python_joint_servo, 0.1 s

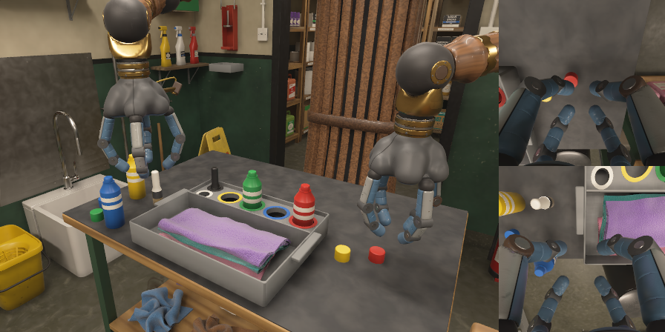R joints 31 71 -94 72 73 -80 -2, 789 -170 164, 0 1 -100, 71 70 0, 68, tips 0 -44 179, 44 0 179, 0 44 178, -43 0 178. L joints 61 64 -107 99 61 -78 -1, 621 314 89, 0 0 -100, -70 71 0, 39, tips 0 29 179, 29 0 179, 0 -29 179, -30 0 179. Torso joints 503. Base. Camera 1231 398 428, -77 -52 -37, -56 83 0
right.servo_j([0.540, 1.231, -1.637, 1.259, 1.269, -1.402, -0.027])
right.gripper.move(0.068)
right.move_thumb(0.000, -0.044, 0.179)
right.move_index(0.044, 0.000, 0.179)
right.move_middle(0.000, 0.044, 0.178)
right.move_ring(-0.043, 0.000, 0.178)
left.servo_j([1.070, 1.120, -1.874, 1.729, 1.068, -1.369, -0.012])
left.gripper.move(0.039)
left.move_thumb(0.000, 0.029, 0.179)
left.move_index(0.029, 0.000, 0.179)
left.move_middle(0.000, -0.029, 0.179)
left.move_ring(-0.030, 0.000, 0.179)
torso.move(0.503)
base.move(0.000, 0.000, 0.000)

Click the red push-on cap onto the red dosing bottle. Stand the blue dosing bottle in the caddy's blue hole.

right.servo_j([0.556, 1.243, -1.636, 1.182, 1.288, -1.384, -0.119])
right.move_middle(0.000, 0.043, 0.178)
left.servo_j([1.053, 1.106, -1.879, 1.722, 1.053, -1.364, 0.005])
